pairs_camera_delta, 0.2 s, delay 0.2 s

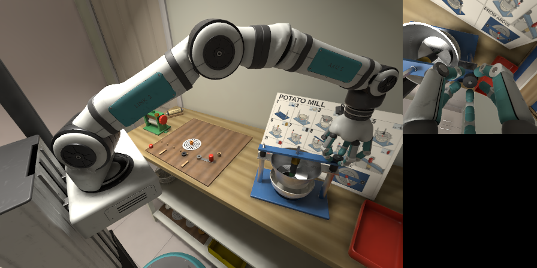R 445 72 583, 10 82 56, 37 49 -79, 40, tips 0 -28 146, 26 -9 146, 16 22 147, -16 22 146, -26 -8 146. Base. Camera 1650, -10 -82 -56

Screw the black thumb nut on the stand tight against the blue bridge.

position x=+0 y=+2 z=+0 rotation rx=-2.4 ry=-19.8 rz=-13.3 grip=-15 thumb thumb_x=+0 thumb_y=+8 thumb_z=+0 index index_x=-6 index_y=+2 index_z=+0 middle middle_x=-5 middle_y=-7 middle_z=+0 ring ring_x=+5 ring_y=-6 ring_z=+0 little little_x=+8 little_y=+3 little_z=+1
